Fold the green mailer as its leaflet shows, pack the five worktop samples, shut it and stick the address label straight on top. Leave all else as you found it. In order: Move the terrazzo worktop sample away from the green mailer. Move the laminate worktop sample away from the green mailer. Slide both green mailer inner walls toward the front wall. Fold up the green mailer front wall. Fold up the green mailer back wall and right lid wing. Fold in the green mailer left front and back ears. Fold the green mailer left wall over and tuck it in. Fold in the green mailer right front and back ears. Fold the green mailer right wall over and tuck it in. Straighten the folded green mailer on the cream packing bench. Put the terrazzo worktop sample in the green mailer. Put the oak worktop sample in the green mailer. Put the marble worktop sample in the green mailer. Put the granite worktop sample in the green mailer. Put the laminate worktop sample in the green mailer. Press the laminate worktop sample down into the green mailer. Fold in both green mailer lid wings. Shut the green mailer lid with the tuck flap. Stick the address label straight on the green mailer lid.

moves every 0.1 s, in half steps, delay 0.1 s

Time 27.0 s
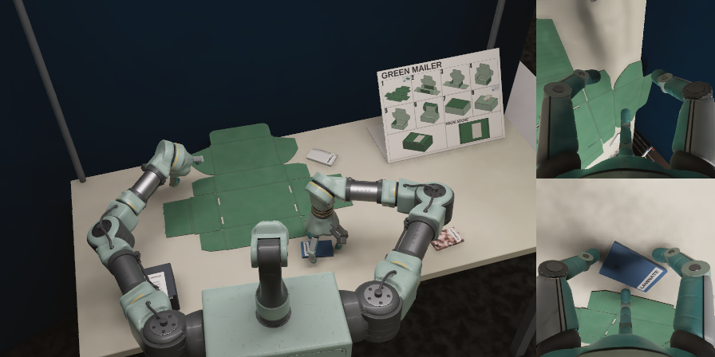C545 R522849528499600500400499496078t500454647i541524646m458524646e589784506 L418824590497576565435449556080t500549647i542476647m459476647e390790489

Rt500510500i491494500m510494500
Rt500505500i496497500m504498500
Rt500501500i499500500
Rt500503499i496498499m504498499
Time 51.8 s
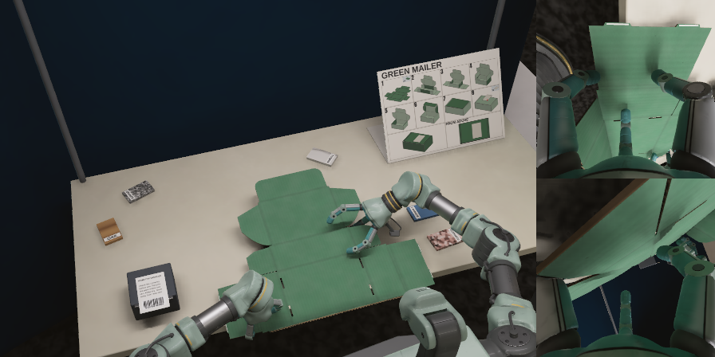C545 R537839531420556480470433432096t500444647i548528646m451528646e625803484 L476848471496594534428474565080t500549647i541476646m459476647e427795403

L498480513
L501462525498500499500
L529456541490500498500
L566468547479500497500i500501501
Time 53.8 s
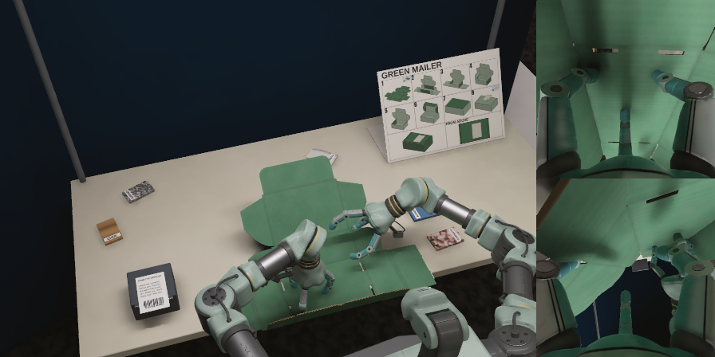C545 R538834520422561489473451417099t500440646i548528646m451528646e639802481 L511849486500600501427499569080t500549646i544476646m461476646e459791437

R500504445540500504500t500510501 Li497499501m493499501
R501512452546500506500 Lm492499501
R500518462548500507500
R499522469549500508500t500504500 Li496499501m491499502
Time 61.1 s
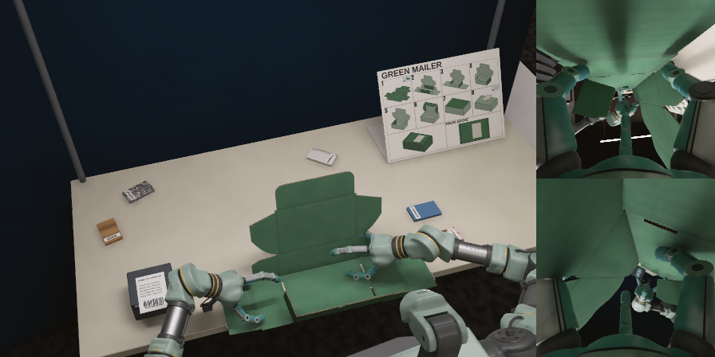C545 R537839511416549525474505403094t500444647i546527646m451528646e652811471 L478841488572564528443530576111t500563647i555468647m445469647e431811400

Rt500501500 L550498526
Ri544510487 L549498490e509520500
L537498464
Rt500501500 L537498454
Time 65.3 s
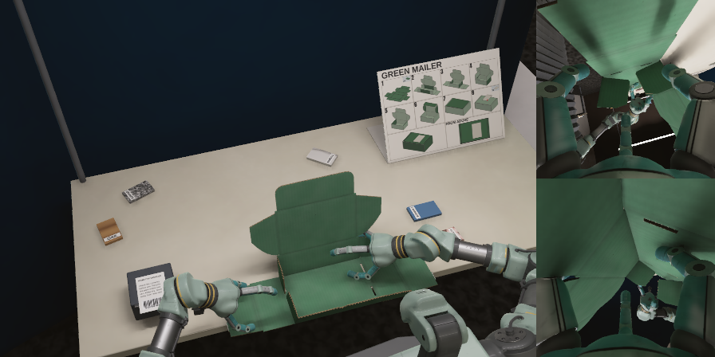C545 R537839511416549525475505403095t500443646i547527646m451528646e652810471 L475835471564569535451501587111t500564647i555468647m445469647e422808383

L483504479551536546500
L483504479549538550500
L483506479547538551500
L483504481546538553500
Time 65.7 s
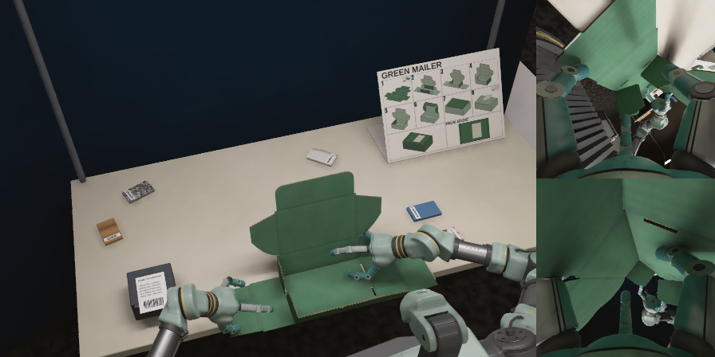C545 R537839511416549525475505403095t500443646i547527646m451528646e652810471 L471836468552573544476463590111t500564647i555468647m445469647e420805376

Ri541511490 L483504481544538552500
L483504481541538553500
Ri540510490 L483504479541538555500
L483504479537540557500
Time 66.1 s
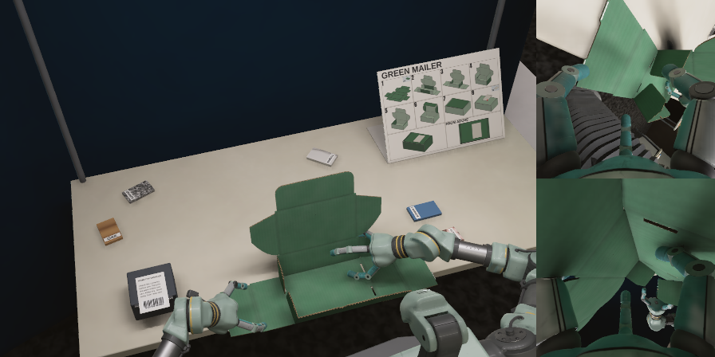C545 R537839511416549524475505403095t500443646i547527646m451528646e652810471 L468837465540575553512439578111t500564647i555468647m445469647e418802369

L483504479536540559500
Rt500502501 L483504481533538557500
L486504482528534553500
L487504485523528544500
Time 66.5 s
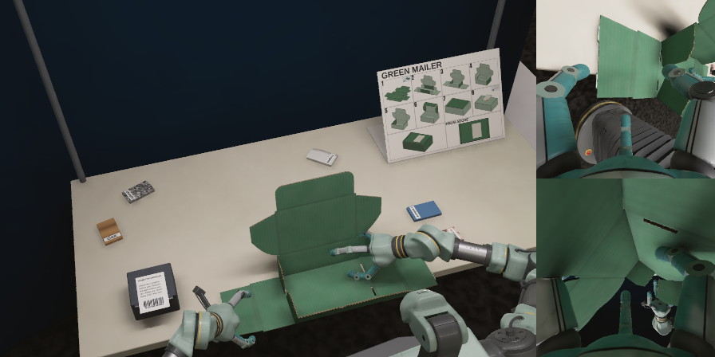C545 R537839511416549524475505403095t500443647i547527646m451528646e652810471 L464838462528574561550435557111t500564647i555468647m445469647e417800363

L494502490515518529500
hold
L500498500
hold
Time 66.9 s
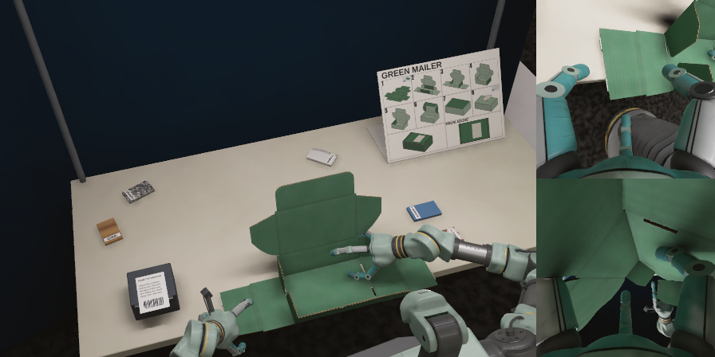C545 R537839511416549525474505403095t500443647i547527646m451528646e652811471 L463838460522573565566440545111t500564647i555468647m445469647e417799360

Rt500502500i540510491
hold
R503532493503500499500 L503514499t500492500i494503500m506503500
R504532491510500502500 L504540495500498500500t500488500i491505500m510505500
R505530489516500503500i540510490 L502556505i491505500
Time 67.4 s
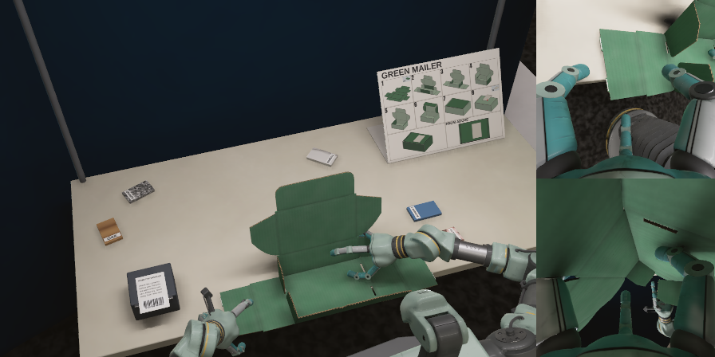C545 R538839511416549525475506403095t500444647i546527646m451528646e652811471 L462840460522573565566440545105t500560647i552470647m447470647e417800360

R505528489522502506500 L496552527500498500500t500493500i491505500m509505500
R502526490524502505500 L487524541500492496500i496502500m504502500
R502526490524502505500 L480486537497480483500t500497500i496502500m504502500
R501526494522502504500i542511489 L480460524497472474500t500499500i491505499m509505499
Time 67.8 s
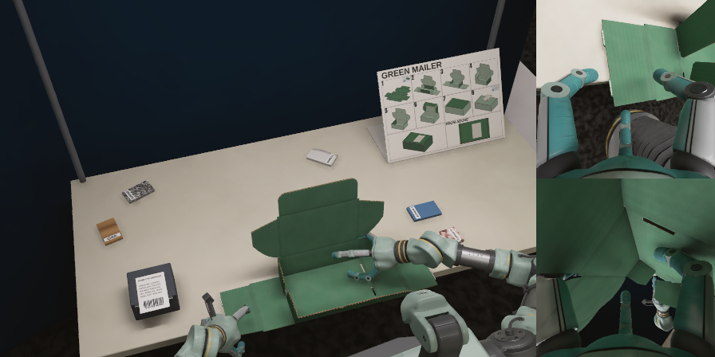C545 R538839510415543529474514404093t500445647i545526647m451528646e654814468 L462847464521573565564439547085t500551647i544475647m456475647e418804363

R500526496i543511489 L481456511496468471500t500498500i498501500m501501500
Rt500500499i544512488 L488464503493466468500t500492499i491505498m509506498
L492466498491460463500t500499500i503498500m497499500
R498526499512500499500t500499499i544512487 L495466496488454455500
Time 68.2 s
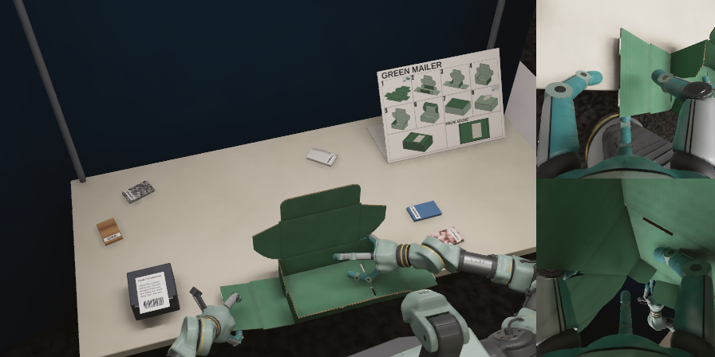C545 R539838509414541531473517405092t500445647i544526647m451528646e655815467 L459840466521571567542431560073t500546646i537478646m461477646e418803363

Rt500499500i545512487 L501464494486448451500m495498500
Rt500499500 L506464492485446448500m496499500
Ri545513486 L513464491485444448500
Ri546513486 L522468491485444447500
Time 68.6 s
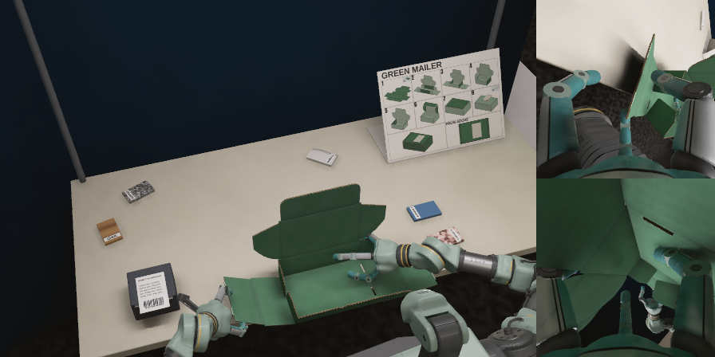C545 R539838509414540531473517405093t500444646i545526647m451528646e655815466 L459834465521571568501431572081t500548647i541476647m458475646e418803363

Rt500499500 L530472492485444447500
Ri547513485 L537474491484444446500
L544476492483444448500m498502500
L550480493483444448500
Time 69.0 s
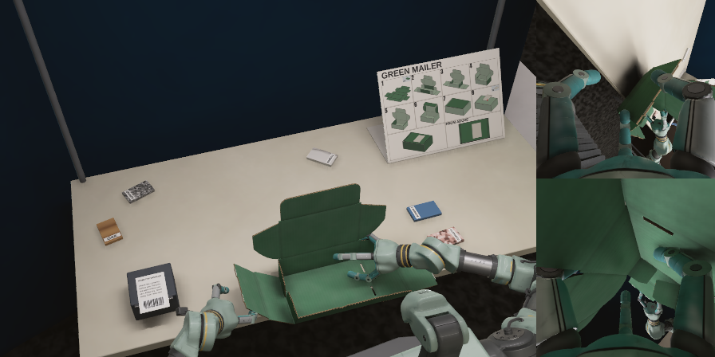C545 R539838509414540531473517405094t500443646i545526647m451528646e655815466 L464830464521570568457445571082t500548647i541476647m457474646e419806365

L559484493482444449500m499503500
L567488494480442449500
L573490495480442449500m499503501
L580492496477442449500
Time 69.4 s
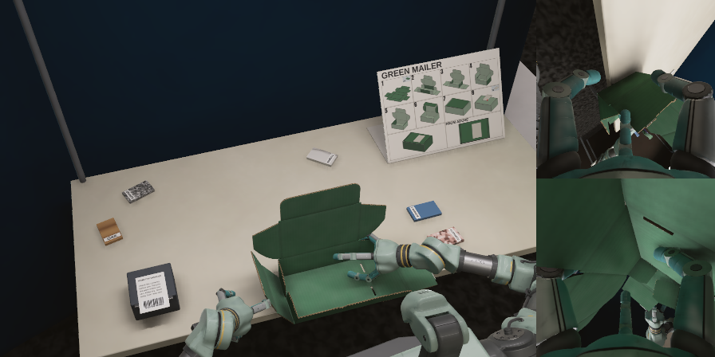C545 R539838509414540531473517405094t500443646i545526647m451528646e655815466 L474827462520572567422470555081t500548647i541476647m458475646e422812374

Rt500501500 L585496498477442451500
L590500501475444455500m499502500
Rt500501501 L592506502475448459500e549514612
L587508504476458467500m500499500e544500603
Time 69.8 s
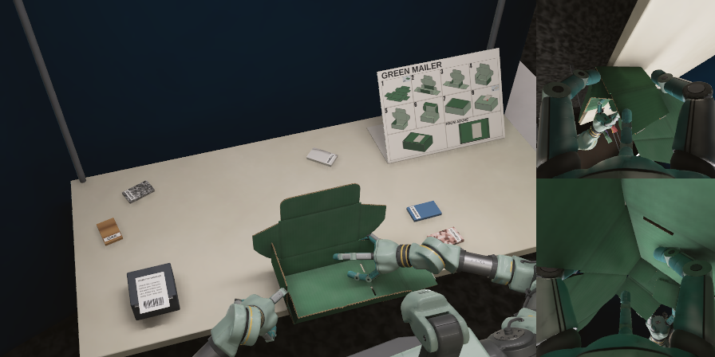C545 R539838509414540531473517405094t500443646i545526647m451528646e655815466 L488827462518575563404501527080t500548647i541476647m457478647e429817391

L577512506480468477500m500498500e537486590
Rt500501500 L561514516482480482500m500497500e530480572
L546516529482490487500e524478558
L529516542481496489500m498494500e517478543
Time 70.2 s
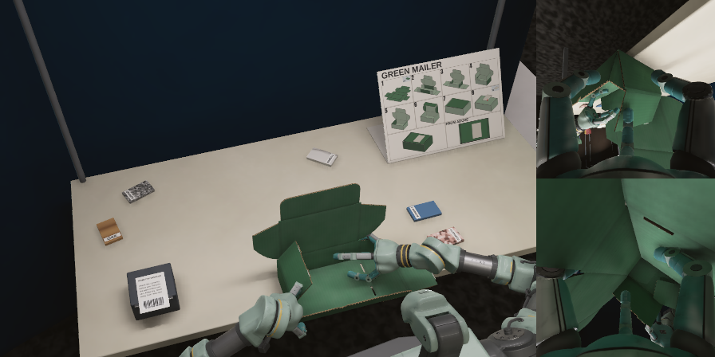C545 R539838509414540532473517405094t500443647i545527647m451528646e655816466 L501829463518580558402517507079t500548647i541476647m459481646e435814404

L513516553480502491500m498494500e515484534
L503518555478504494500m499493500e518488533
Rt500501499 L499526548478504496500e519494529
L498532537477502502500
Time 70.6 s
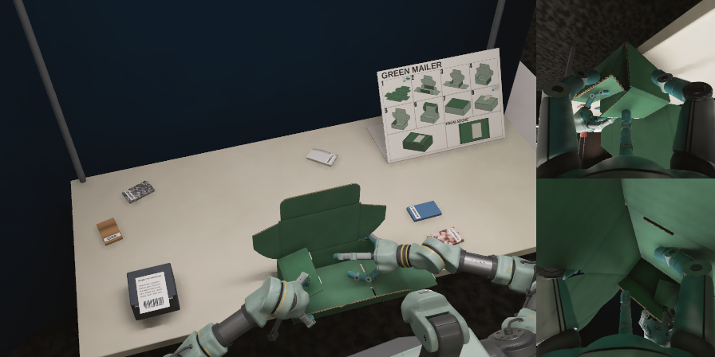C545 R539838509414540532473517405094t500443647i545527647m451528646e655816466 L504832471523585548403523505082t500548647i543475647m457475646e437812410

Rt500501499i547512485 L495540524474502508500i499501500
L496542514470500512500m501501501
L498546510463500518500m503503501e521456550
Rt500501500 L501548507458500522500i497502500m506506502e531446561
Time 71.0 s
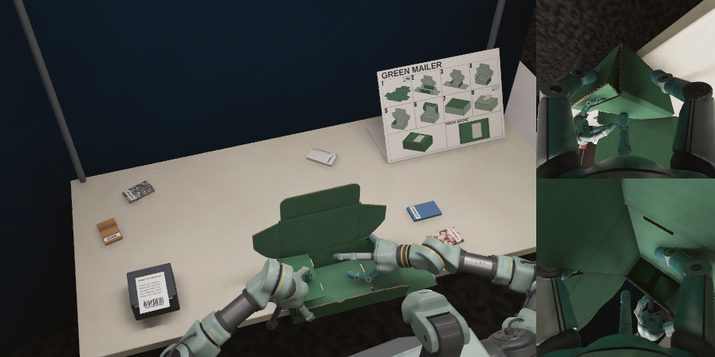C545 R539838509414540531473517405094t500443646i545526647m451528646e655815466 L504836475520591536402521503089t500548647i544474646m451468645e440808416

L504552506455498525500i496502500m511510503
L503552504458498524500i495503500m517514504
Rt500502501 L499552502i494502500m524518505
Li493502500m529522506
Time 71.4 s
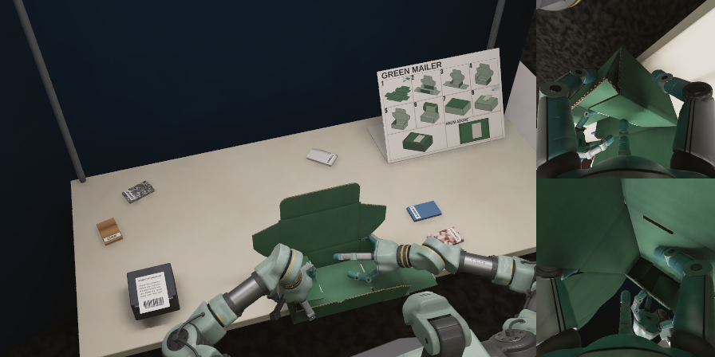C545 R539838509413539531473517405094t500443646i546525647m451528646e655816467 L504837475512596524401512502098t500548647i545476647m440462642e443800422

Ri546514485 Lm532525505
Li492502500m536528505
Rt500503500 L496554498471496510500i491502500m539530503
Li490501500m542532501
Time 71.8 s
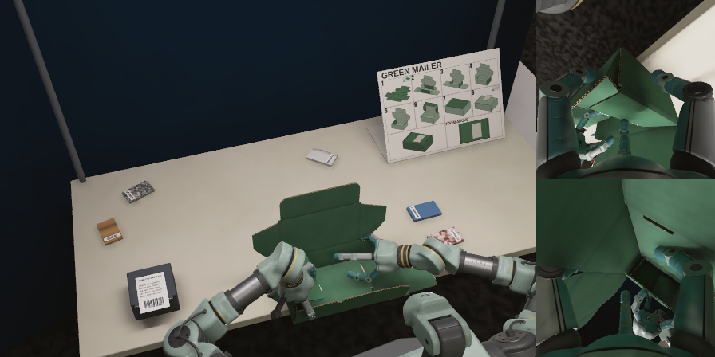C545 R539838509413539532473517405095t500442647i546526647m451528646e655816466 L505836476512596525401512502097t500548647i546476647m441463643e443801422

Lm542532500
Rt500503500 Li488500499m542532499
Lm543532498
Rt500504500 Li487500499m543532497
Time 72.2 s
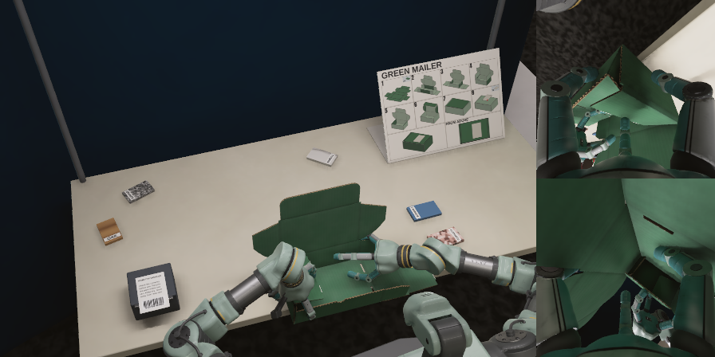C545 R539838509413539532473517405094t500443647i546526647m451528646e655816466 L505836476513596525401512503096t500549647i546477647m442465645e443801422

Li486500499m544533496
Ri545514485 Lt500496500i494498500m522516503
L489558495465494514500t500489500i498497500m518512502
L486560493464494516500t500489500m516510502
L484560492462494515500t500488500i499499500
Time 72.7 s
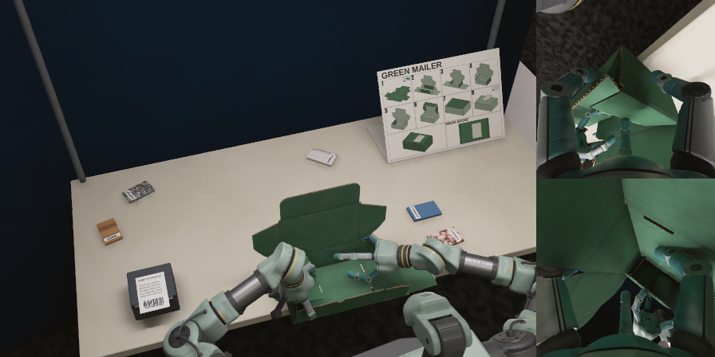C545 R539838509413539532473517405094t500443647i546526647m451528646e655816466 L504837475512597524401511502093t500540647i545474647m439462641e443800422

Ri545515485 L485558490462494515500t500488500
L483558490461496517500t500487500
L485558489463496518500t500487500m520517508
L485560489463496518500t500487500m522519508
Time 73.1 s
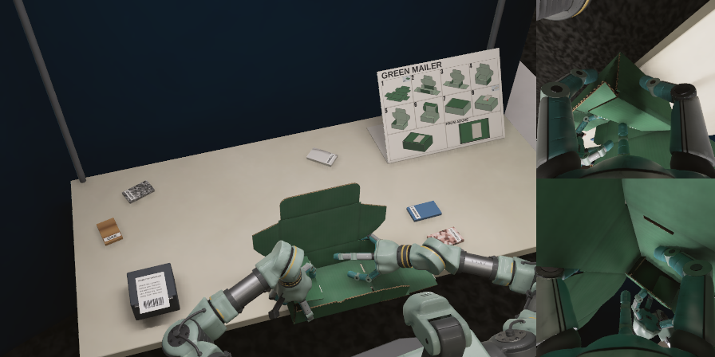C545 R539838509413539532473517405094t500444647i546526647m451528646e655816466 L502837474510597520401510502089t500527647i544474647m434455638e442799422

L485560489461496517500t500494500m522520509
Lt500499500m522521509
R497504505500500500500 L497502505500500500500t500498499m512516509
Lt500495498i495503499m517519509
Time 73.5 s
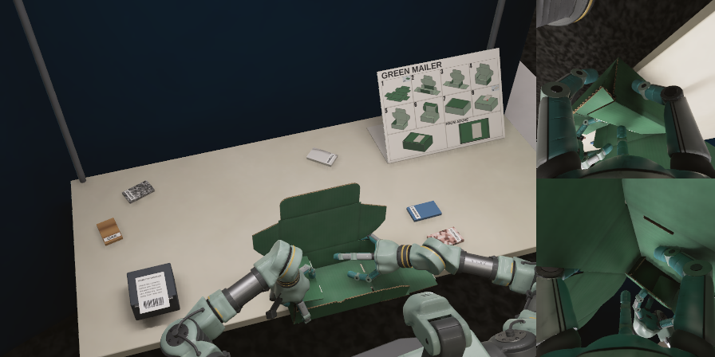C545 R539838509413539531473516405094t500444647i547526647m451528646e655816467 L501838473511597520401510503087t500519647i544475647m431451639e441799421

hold
Ri541513486
Rt500499500
Ri539513487 Lt500490496i491505499m519519506
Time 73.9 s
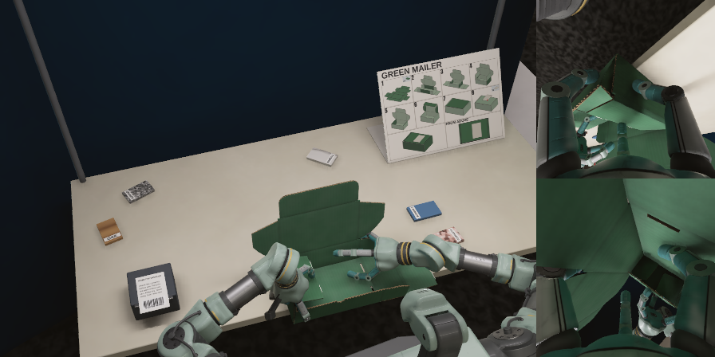C545 R538837510413538531472513405096t500447647i551528646m451528646e655815466 L501837474512597522401511504083t500520647i543476647m435454642e441799421

Rt500498500 Lt500479490i476513495m534528504
Ri520506496m503498500 Lt500478489i474514494m536524504
Rt500507500i495496501m510494500 L499502497498496499500t500492497i491505499m513510504
Rt500517498i478488498m523487497 L500496496506496496500t500502500i502499500m499499500
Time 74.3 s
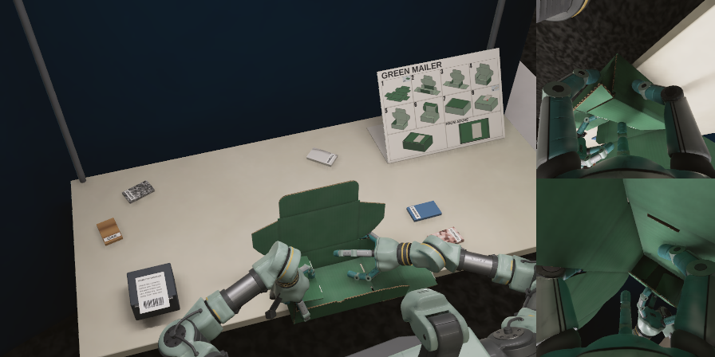C545 R539837510413538531472514405093t500445647i549528646m454526647e655815466 L501837474512597522401511503081t500519647i542477647m436454642e441799420

Rt500526496i467481493m531482493 L500490496512496494500t500503500i503498500m497499499
Rt500518497i476486495m520489495 L501484494515496492500t500504500i504497500m495498499
Rt500488501i513508501m483510502 L502480492518496491500t500504500i504496500m494498499
Rt500478503m475514505 L503478493520498490500t500514499i507495500m494501502
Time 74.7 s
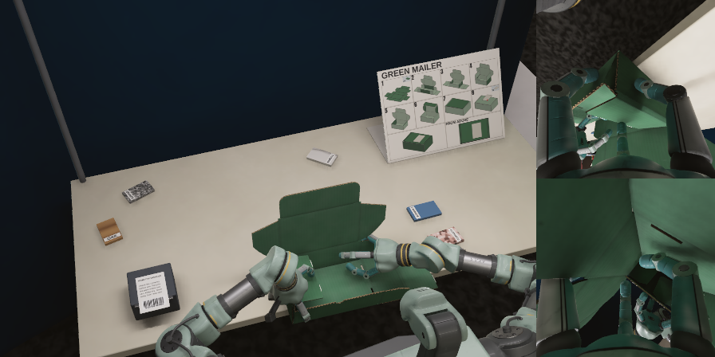C545 R539839510413539531473516405040t500465644i522512642m480512642e655816466 L501836474515595529401515502090t500525648i546475647m433453642e439802417

Rt500477502 L503478493520498490500t500523498i505495500m498505504
Rt500487500i511506501 L503480495520498490500t500527496i504496500m502507504
R499500497501500498500i511506500 L499486497514498493500t500516498i500498500m508510504
Rt500498499i512506500 L496492503t500503500i500499500m513511502
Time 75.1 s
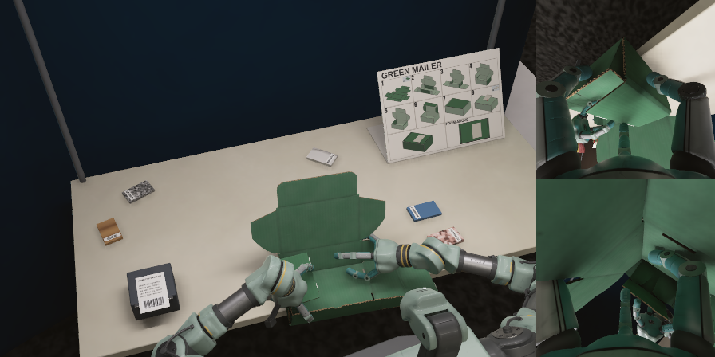C545 R538838510413538531473516405089t500439647i538523647m455526647e655816466 L502832473520589541402521503114t500553645i553470647m431459645e436805413

Rt500501500i513507500 L497496507t500500501m512509501
Rt500503500i514507500 L498498510t500505501m511506500
Rt500504500i515507499 L498498510498500499500t500508500m511506500
Rt500504500i516508499 L498500510t500508500i499500500m511506500
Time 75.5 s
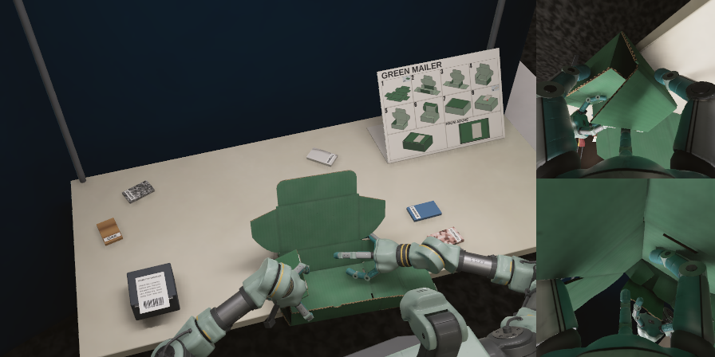C545 R538838510413539531473516405089t500441647i540524647m454526647e655816466 L502832475521589542402521503106t500556646i554470646m444468646e437806413

Rt500504500i517508499 Lm511506500
Rt500504500i518508498 Lt500498501i495502501m503502501
Ri519508498 Lt500485500i482510500m513508499
Rt500503500i519508497 Lt500473498i468518496m526515495
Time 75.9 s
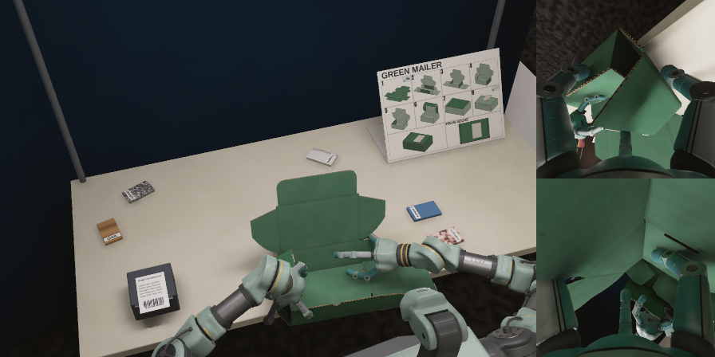C545 R538838510413538532473516405087t500446647i541525648m454526647e655816466 L502832476521589541402522503101t500561647i553470647m454473647e437805413

Ri520508497 Lt500469495i461523491m534520490
Ri521508497 Lm525516493
Ri522508496 Lt500471492i465521487m517512494
Ri523508496 Lt500478495i473516492m500503502
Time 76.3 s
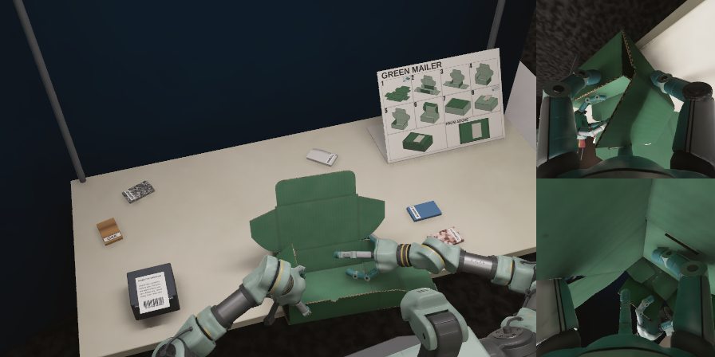C545 R538838510413538532472515405086t500448647i541525647m454526647e655816466 L502832476521589540402521503063t500547646i541478646m479486641e437805414

Lt500485498i482511496m490497505
Ri524509496 L496498503503498499500t500487498i485510497m488497505
Ri525509496 Lt500491499i489509498m492499503
Rt500499500i526509495 Lt500494499i492507499
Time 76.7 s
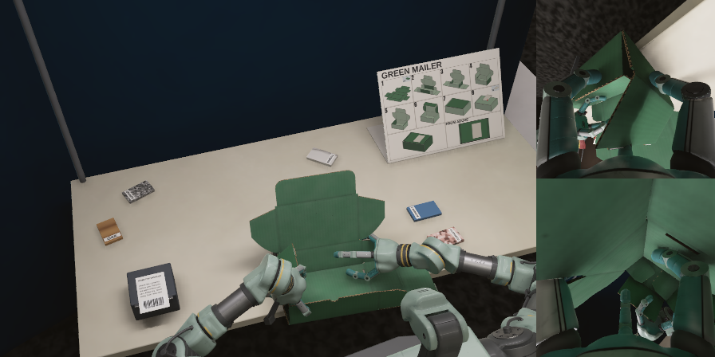C545 R538838510413538532472515405086t500448647i541526647m454526647e655816466 L502832476521589540402521504070t500545646i541478646m467481646e437805414

Lt500496499i493504499m499501500
Ri527509495 L496500500t500497500i494502500m499501500
Lt500498500i495501500m499500500
Rt500499500i528509494 Lt500498500i496501500m498500500
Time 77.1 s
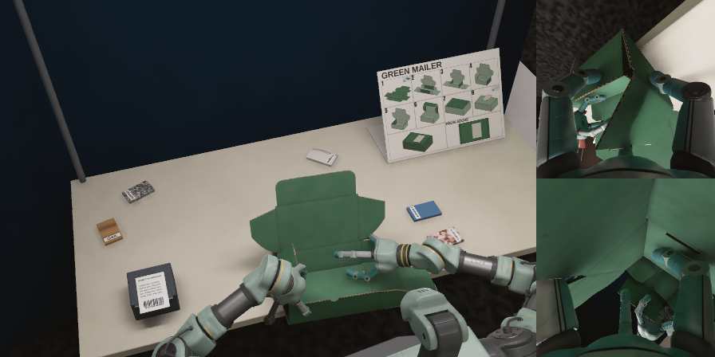C545 R538838510413537532472514405087t500448647i542525647m454526647e655817466 L502832476521589540402521503074t500546646i542477646m465480646e437805414

Ri528510494 Lt500498500m498499500
Ri528510494 Lt500499500i497502500
Ri529510494
hold
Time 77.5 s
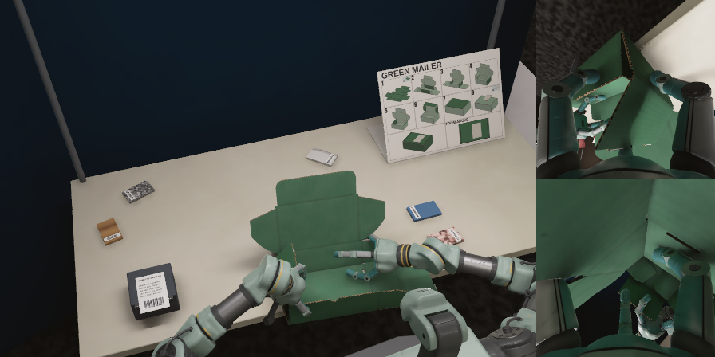C545 R538838510413537532471514405088t500447647i543525647m454526647e655817466 L502832476521589541402521503076t500546647i543476647m463479646e437805413

Li496502500
Rt500517500
Rt500520501 Lt500499500i496501500
Rt500516501
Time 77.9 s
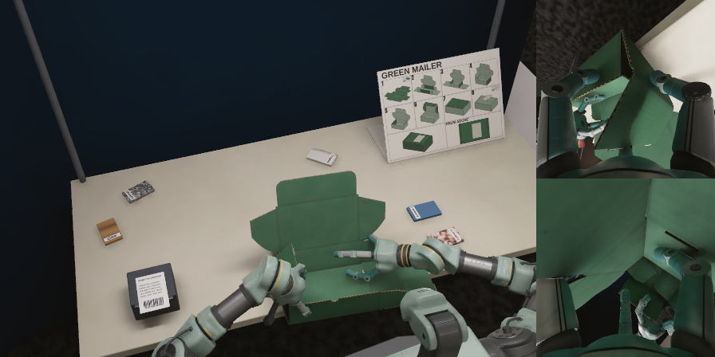C545 R539838510413537532471514405082t500458647i545527647m454526647e655817466 L502832476521589541402521503077t500547647i543476647m463479646e437805413

Rt500502501i527510494
Rt500495501i527511493 Li497501500
Rt500494501i526512493
Li497502500
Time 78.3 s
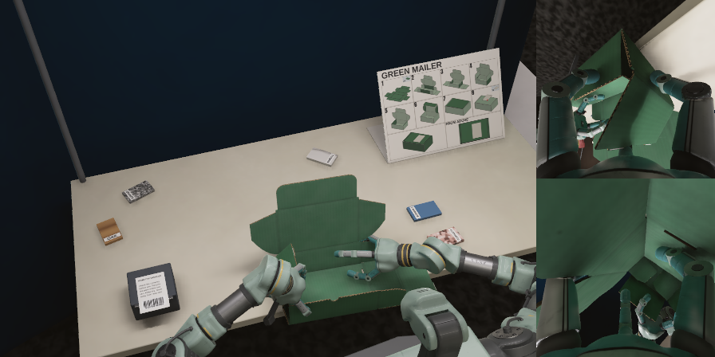C545 R539838510413537532471514405084t500457649i547528647m454526647e655816466 L502832476521589541402521503077t500547647i543476647m463479646e437805413

hold
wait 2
L502472496m499499501
L503446495500500500500
L505420494497506505500
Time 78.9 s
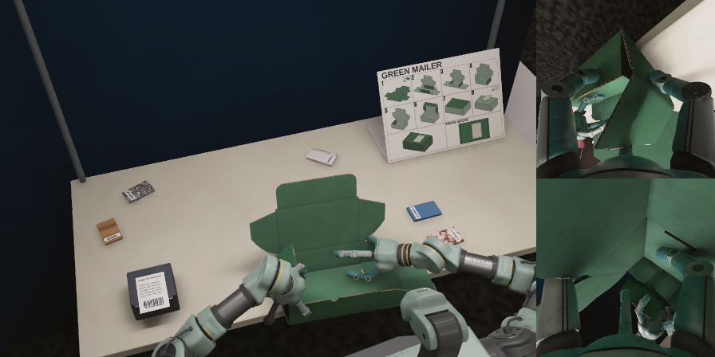C545 R539838510413538532472514405085t500456649i546529647m454526647e655816466 L502830476520589540402521503078t500547647i544476647m462478647e437803414

L506410496492514512500
L507418499486526520500
L508430506479538525500t500502500i501499500m496498500
L509446513475546530500
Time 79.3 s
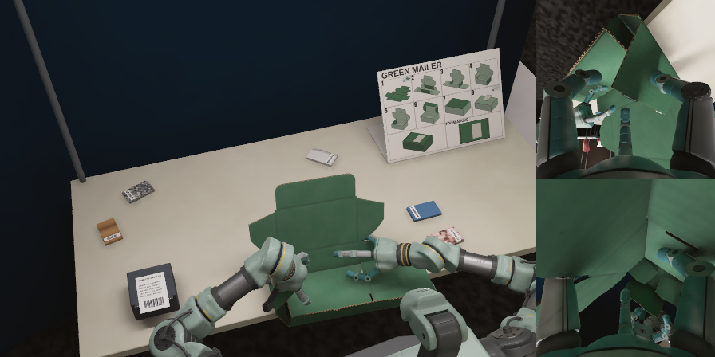C545 R538837510413538531472515405085t500457649i547530646m454526647e655816466 L503817475517592534402514511075t500546647i540477647m462478647e439788422

L514458522473550529500
L519478534474552527500i501499500
L524496542478552523500
L517504535486538516500
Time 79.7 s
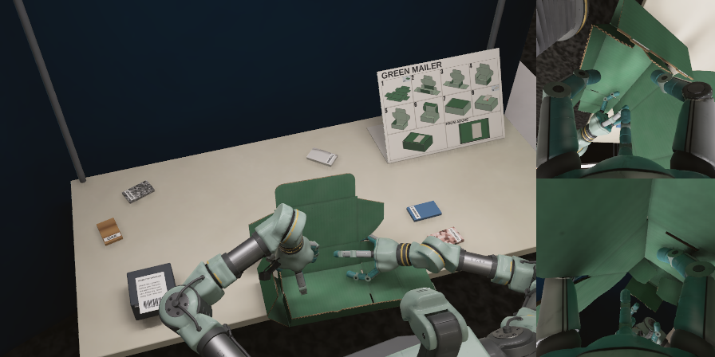C545 R538837510413538531472515405085t500457649i546530646m454526647e655816466 L505811480508599515408502539080t500548647i542476647m458476647e449772431

hold
L500498504498506504500
L499498497500502500500
hold
